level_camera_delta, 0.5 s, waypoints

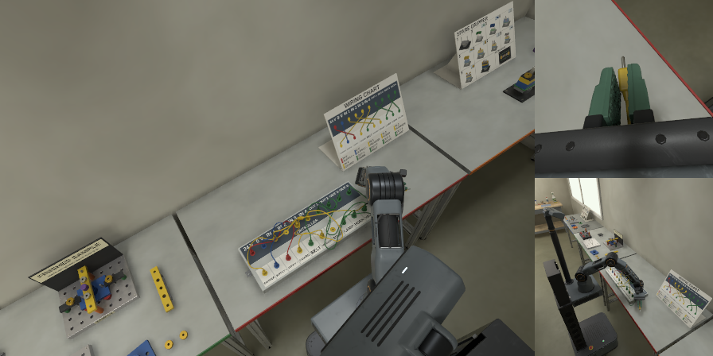R 400 1191 754, 84 55 4, 4 1 -100, 12. Base. Camera 1287, -11 81 58, 99 13 0

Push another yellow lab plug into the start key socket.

R382336477524498553488 B500500500
